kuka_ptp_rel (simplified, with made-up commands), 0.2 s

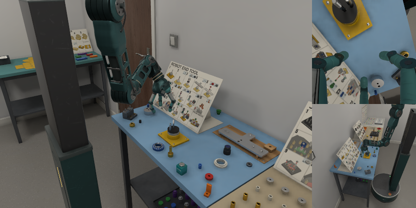R joints -36 6 103 -43 -107 -99, 385 131 964, 0 -1 -100, -52 86 -1, 77, tips 0 -47 153, 40 23 152, -41 23 153. Torso joints 844. Base. Camera -245 -792 1529, 49 76 -44, 84 -55 -2

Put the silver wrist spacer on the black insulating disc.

PTP_REL {A1 -4.89, A2 4.16, A3 -8.73, A4 0.86, A5 2.07, A6 5.06}
GRIP(78.2)
